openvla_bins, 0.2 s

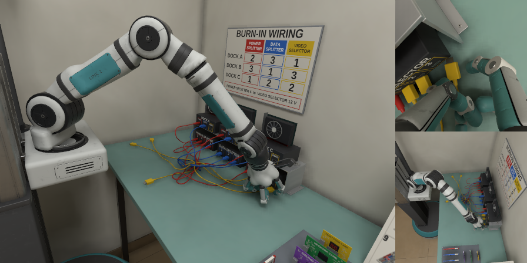R 260 215 831, 38 71 59, -75 61 -26, 39, tips 0 28 99, 23 -8 146, 16 22 108, -16 22 108, -25 -8 149. Base. Camera 1305, 6 -93 -36

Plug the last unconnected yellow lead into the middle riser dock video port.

126 123 130 129 122 125 62 128 128 128 128 128 128 128 128 128 128 128 128 128 128 128 128 128 128
